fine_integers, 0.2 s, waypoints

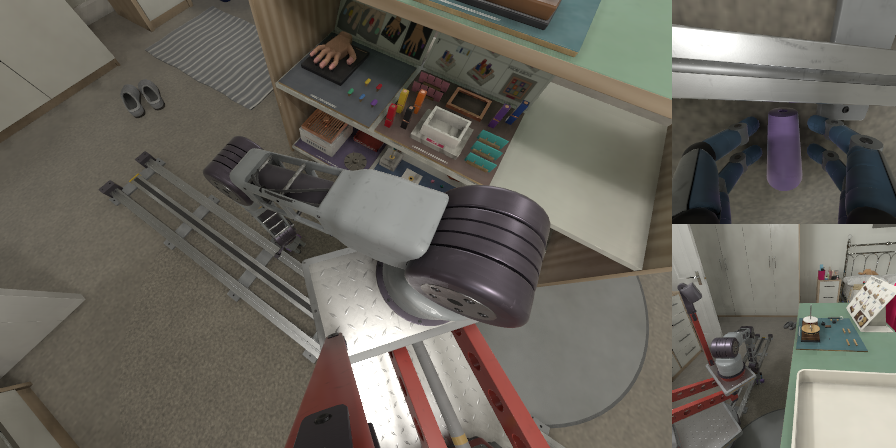R 628 293 20, 14 2 -99, 69 71 11, 53, tips 18 -35 147, 18 34 146, -18 35 147, -18 -35 146. Base. Head -16 69. Camera 287 175 1035, 35 -10 -93, -27 -96 0
62781,29273,2023,11445,27969,1115,5331,1843,-3495,14662,1842,3436,14647,-1842,3492,14672,-1842,-3482,14623,0,0,0,-2776,11998

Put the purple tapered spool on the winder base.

62760,29240,1991,11448,27959,1128,4594,1844,-3286,14661,1842,2436,14747,-1842,2392,14671,-1842,-2482,14723,-3,2,3,-2781,11970
